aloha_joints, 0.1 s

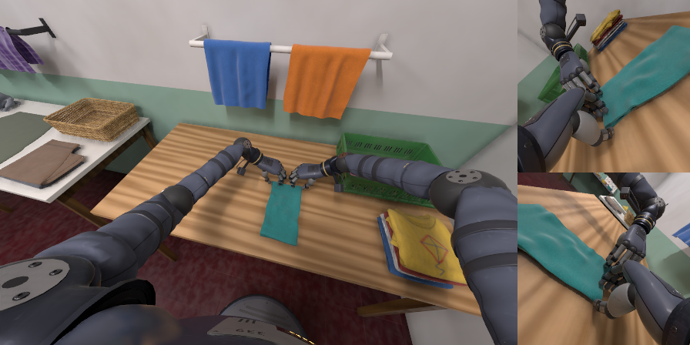R joints 83 16 -127 52 -8 43 77, 615 -41 26, 7 18 -98, -2 98 18, 28, tips 15 26 124, 21 68 125, 4 68 125, -13 69 121, -28 71 109. L joints 49 16 -42 55 84 -71 -78, 613 68 24, 7 -17 -98, 0 99 -17, 28, tips 15 -25 125, 21 -68 125, 4 -68 125, -12 -69 122, -28 -71 109. Torso joints 696. Base. Head 14 48. Camera 127 19 626, 65 16 -74, 24 -97 0
[0.849, 0.283, -0.729, 0.957, 1.463, -1.242, -1.356, 0.30, 0.015, -0.025, 0.125, 0.021, -0.068, 0.125, 0.004, -0.068, 0.125, -0.012, -0.069, 0.122, -0.028, -0.071, 0.109, 1.453, 0.281, -2.208, 0.914, -0.145, 0.749, 1.352, 0.29, 0.015, 0.026, 0.124, 0.021, 0.068, 0.125, 0.004, 0.068, 0.125, -0.013, 0.069, 0.121, -0.028, 0.071, 0.109, 0.696, 0.000, 0.000, 0.000, 0.243, 0.839]

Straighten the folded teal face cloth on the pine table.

[0.849, 0.281, -0.729, 0.951, 1.462, -1.241, -1.361, 0.29, 0.015, -0.025, 0.125, 0.021, -0.069, 0.125, 0.004, -0.068, 0.125, -0.012, -0.069, 0.122, -0.028, -0.072, 0.109, 1.450, 0.279, -2.207, 0.908, -0.145, 0.751, 1.350, 0.28, 0.014, 0.026, 0.125, 0.021, 0.068, 0.125, 0.004, 0.067, 0.125, -0.013, 0.069, 0.121, -0.027, 0.070, 0.109, 0.696, 0.000, 0.000, 0.000, 0.240, 0.839]
